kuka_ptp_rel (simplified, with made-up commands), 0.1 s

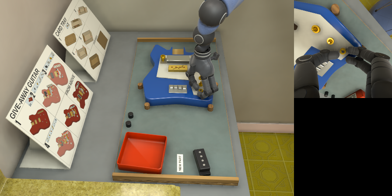R joints 120 40 -119 119 -72 16 23, 669 -209 60, -1 0 -100, -79 61 1, 17, tips 0 -21 158, 15 19 160, -15 18 160. Torso joints 545. Base. Camera 490 762 911, 29 -68 -67, -93 -35 -5

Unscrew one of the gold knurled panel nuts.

PTP_REL {A1 -0.05, A2 0.01, A3 0.03, A4 -0.10, A5 -0.03, A6 0.09, A7 3.86}
GRIP(8.4)
SET_thumb({thumb_x 0.0, thumb_y 2.0, thumb_z 0.0})
SET_index({index_x 0.0, index_y -2.0, index_z 0.0})
SET_middle({middle_x 0.0, middle_y -2.6, middle_z -0.1})
